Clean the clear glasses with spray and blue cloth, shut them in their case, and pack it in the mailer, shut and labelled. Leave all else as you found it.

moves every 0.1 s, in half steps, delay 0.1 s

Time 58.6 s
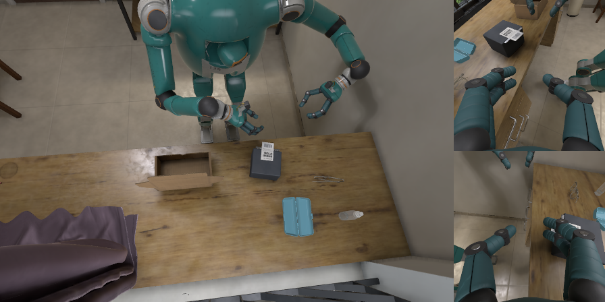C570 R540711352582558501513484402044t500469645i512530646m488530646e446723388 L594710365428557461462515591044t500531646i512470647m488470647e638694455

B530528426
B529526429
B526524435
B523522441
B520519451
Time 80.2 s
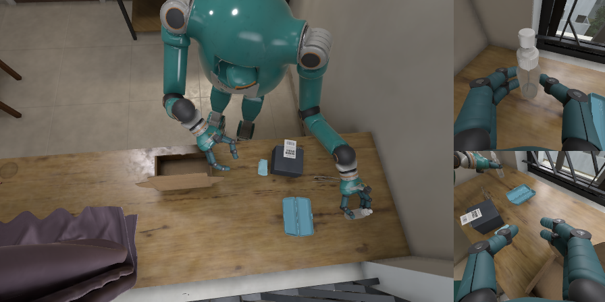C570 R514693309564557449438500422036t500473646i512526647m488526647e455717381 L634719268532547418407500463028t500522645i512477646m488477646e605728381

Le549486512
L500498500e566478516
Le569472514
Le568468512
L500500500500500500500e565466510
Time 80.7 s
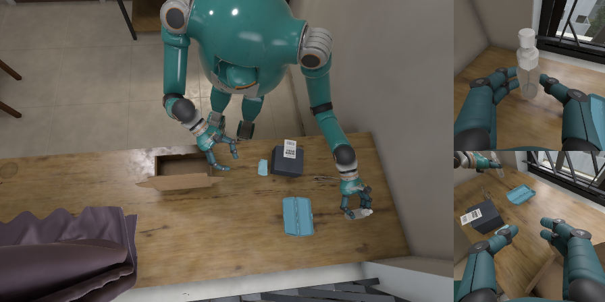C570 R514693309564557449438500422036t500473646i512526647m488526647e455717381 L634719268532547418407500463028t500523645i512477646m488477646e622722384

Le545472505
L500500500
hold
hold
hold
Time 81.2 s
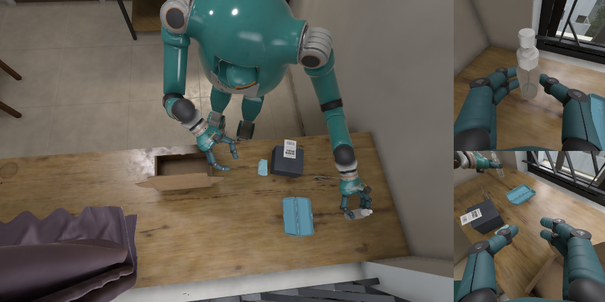C570 R513693309564557449438500422036t500473646i512526647m488526647e455717381 L634719268532547418407500463028t500523645i512477646m488477646e627719385

L475494506500510500500
L447490513499518498500e511496514
L428486520501526497500
L416484523502532499500
L410482522500534500500e516490514
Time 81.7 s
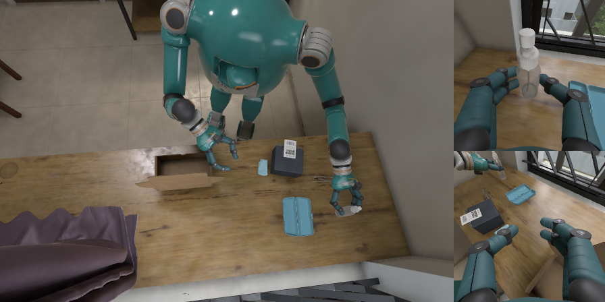C570 R514693309564557449438500422036t500473646i512526647m488526647e455717381 L619716272517547413402501481028t500523645i512477646m488477646e630718389

L408482521500534500500e517488508
L407484524501534497500e515486502
L407484524501534497500e515488498
L409484523500534500500e515488491
L409488523500534500500e512488486
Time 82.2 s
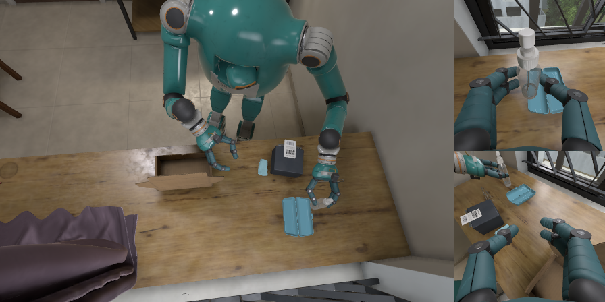C570 R514693309564557449438500422036t500473646i512526647m488526647e455717381 L593711279490547412401502513028t500523645i512477646m488477646e634714389

L406494522502536499500
L406502522502536499500
L409510523500534500500
L409514523500534500500e499496479
L408514521502534499500e498494471
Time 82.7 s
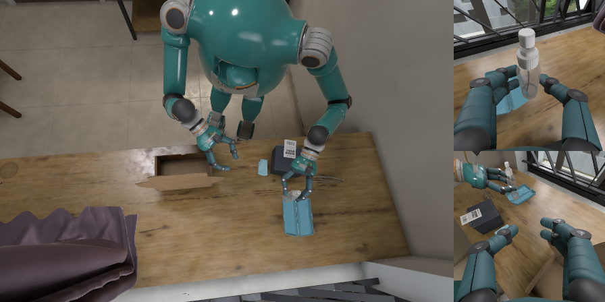C570 R514693309564557449438500422036t500473646i512526647m488526647e455717381 L566712285462547420410503544028t500523645i512477646m488477646e634713384

L408516521502534499500e494494466
L409516520500534500500e490496464
L410516522499534498500e488498461
L421522520502530499500e484500465
L435532516502524499500e484502477
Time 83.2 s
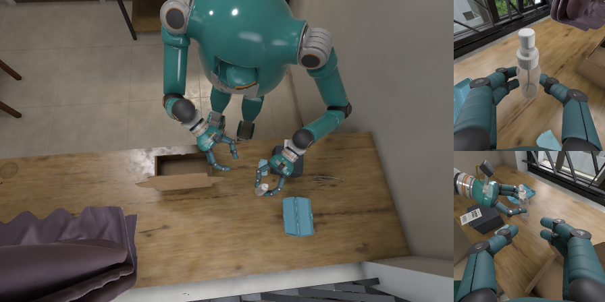C570 R514693309564557449438500422036t500473646i512526647m488526647e455717381 L541717291441548436428504570028t500523645i512477646m488477646e631713374

L459544509500516500500e490506495
L482548504e495510510
L497544502e497508514
L501530502e498506513
L500516500e500504507
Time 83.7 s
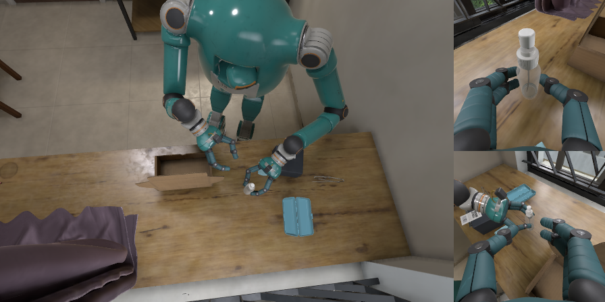C570 R514693309564557449438500422036t500473646i512526647m488526647e455717381 L535728293436548440433504574028t500523645i512477646m488477646e629715375

L500506500e498500501
hold
hold
L500504500
L500506500
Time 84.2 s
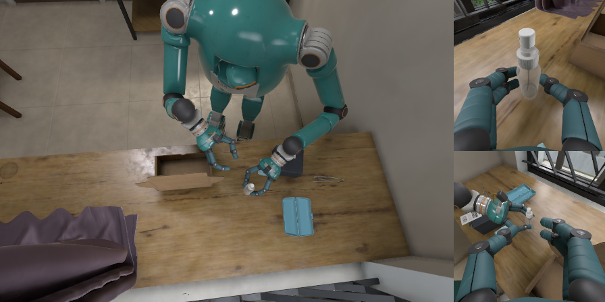C570 R514693309564557449438500422036t500473646i512526647m488526647e455717381 L535729293436548440433504574028t500523645i512477646m488477646e629715375

hold
hold
R500480500 L502502499t500495499i500504499m500505499
R500458500 Lt500499500i500500501m500501500
R502452499 Lt500501500i500498500m500498500
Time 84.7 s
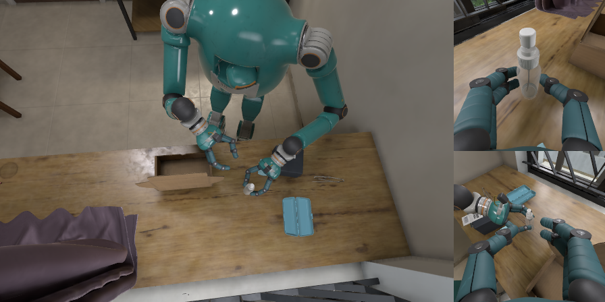C570 R513688309564557449438500422036t500473646i512526647m488526647e455715378 L535729293436548440433504574029t500523646i512477647m488477646e629715376

R502460499 L500500500t500502500i500497500m500497500
R500476500 L500500500t500504500i500496500m500496500
Lt500509500i500492500m500492500
Lt500513500i500489500m500488500
L501498502m500490500
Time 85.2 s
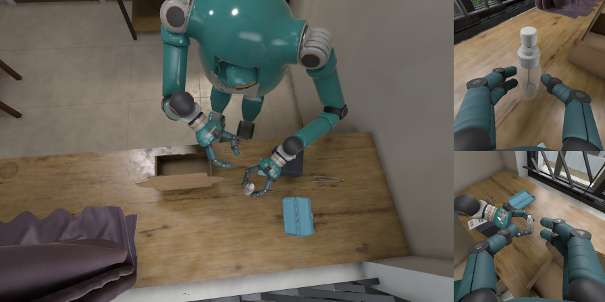C570 R514683309564557449438500422036t500473646i512526647m488526647e456712374 L535729293436548440433504574046t500532646i512469647m488469647e629715375

L507492507
L514486512
L518484515
L520480518
L522470521502502499500
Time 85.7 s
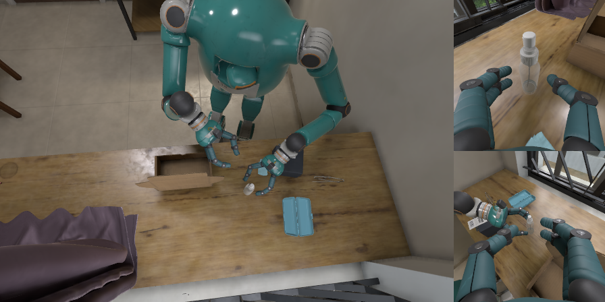C570 R514683309564557449438500422036t500473646i512526647m488526647e456712374 L539725296436548440433504574058t500538646i512464647m488463647e633713378

L531460523501504497500t500496500i500504500m500504500
L551458523503508489500t500495500i500505500m500505500
L568460524505512481500t500495500i500505500m500505500
L571474517507516477500i500502500m500502500
L571488508508518474500t500493499i500505499m500505499
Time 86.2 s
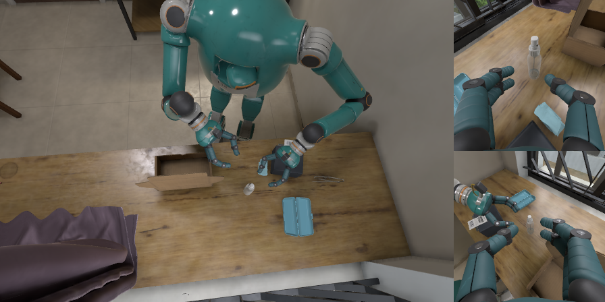C570 R514683309564557449438500422036t500473646i512526647m488526647e456712374 L554716303438559448441510580049t500534646i512468647m488468647e649693378

L570496504508518471500t500497500i500502500m500502500
L570496504508518471500t500499500i500501500m500501500
L569498502509518473500t500502500
L568498503509518473500i500499500
L569498505508518471500
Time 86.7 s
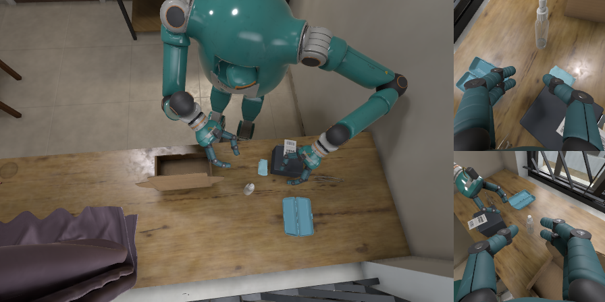C570 R514683309564557449438500422036t500473646i512526647m488526647e456712374 L574715304449577463459516590045t500531645i512470646m488470646e659666376

L569498505508518471500
L568498503508518471500
L568498503508518471500
L569498505508518471500
L569498505509518473500
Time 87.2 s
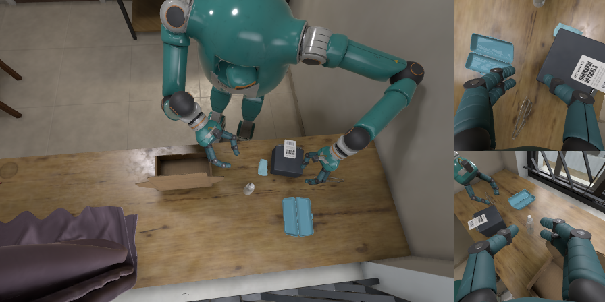C570 R514683309564557449438500422036t500473646i512526647m488526647e456712374 L593715306466591477480517597045t500532645i512469646m488470646e660654377

L568502503508518471500
L568506503508518471500
L565514503508518471500
L560520503507518473500
L551522504506516475500
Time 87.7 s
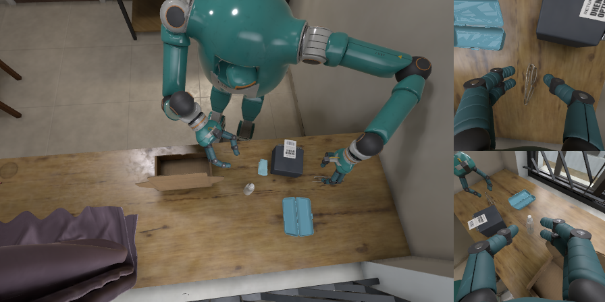C570 R514683309564557449438500422036t500473646i512526647m488526647e456712374 L612718307488599488502512599045t500532645i512469646m488470646e660648375

L542522503506512480500
L524512502504506488500
hold
L500500500
hold
L499502498
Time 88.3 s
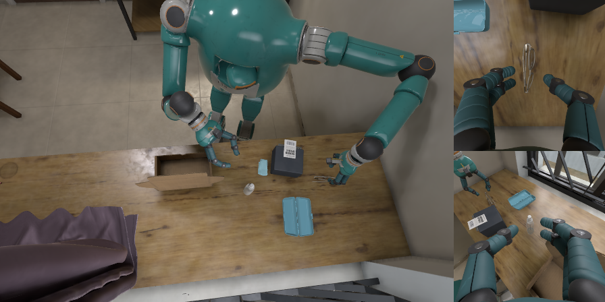C570 R514683309564557449438500422036t500473646i512526647m488526647e456712374 L618721308497600492508508599045t500532645i512469646m488470646e659645373

L500506496507500500500
L502510492515502498500
L507510489517500497500e481480458
L511508487518498498500e492530467
Re500500500 L511514487525500499500e493576465
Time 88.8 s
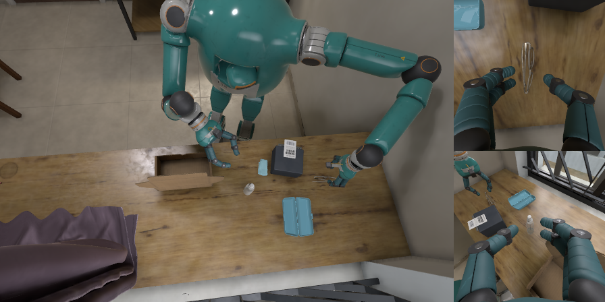C570 R513683309564557449438500422036t500473646i512526647m488526647e456712374 L619723306498600503509497600045t500532645i512469646m488470646e656643365

L508520483529502498500t500499500i500501500m500501500
L507528481533502496500t500497500i500502500m500502500
L507534484535502495500t500499500i500501500m500501500
L505542492528502497500t500497500i500502500m500502500
L505550504520500497500t500500501i500501500m500501500
